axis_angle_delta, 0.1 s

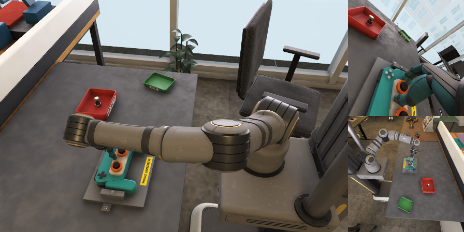R 474 61 940, 0 1 -100, -47 -88 -1, 39, tips 13 14 104, 20 65 105, 5 65 106. Base. Camera 263 524 1560, 8 -71 -70, -99 -13 1

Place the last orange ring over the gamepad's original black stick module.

position: -0.1 0.1 0.2; rotation: -0.01 0.00 1.00 41.2; gripper: 3.8; thumb: 0.0 0.0 0.0; index: 0.0 0.1 0.0; middle: 0.0 -0.1 0.0
